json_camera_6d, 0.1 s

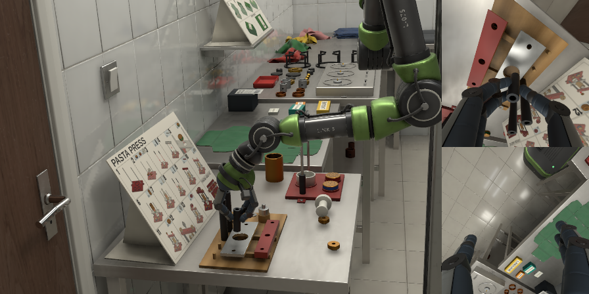R 573 -338 2174, 7 95 32, -86 22 -46, 126, tips 0 -75 146, 12 74 147, -12 74 147. L 37 166 1524, 1 84 55, -98 12 -16, 8, tips 0 13 145, 12 -14 147, -12 -10 147. Base. Camera 1522, -7 -95 -32
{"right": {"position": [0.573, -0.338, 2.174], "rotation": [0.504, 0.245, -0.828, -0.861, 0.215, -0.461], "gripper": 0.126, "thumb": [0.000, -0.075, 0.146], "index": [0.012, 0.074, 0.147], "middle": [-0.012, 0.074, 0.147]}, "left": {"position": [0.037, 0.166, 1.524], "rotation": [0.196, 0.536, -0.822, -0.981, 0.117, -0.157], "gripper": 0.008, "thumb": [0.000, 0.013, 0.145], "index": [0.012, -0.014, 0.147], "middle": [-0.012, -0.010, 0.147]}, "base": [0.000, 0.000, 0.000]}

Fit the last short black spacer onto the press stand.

{"right": {"position": [0.574, -0.338, 2.174], "rotation": [0.504, 0.244, -0.828, -0.861, 0.216, -0.460], "gripper": 0.126, "thumb": [0.000, -0.075, 0.146], "index": [0.012, 0.074, 0.147], "middle": [-0.012, 0.074, 0.147]}, "left": {"position": [0.109, 0.142, 1.536], "rotation": [0.087, 0.546, -0.833, -0.995, 0.082, -0.050], "gripper": 0.000, "thumb": [0.000, 0.005, 0.142], "index": [0.012, -0.007, 0.144], "middle": [-0.012, -0.004, 0.144]}, "base": [0.000, 0.000, 0.000]}
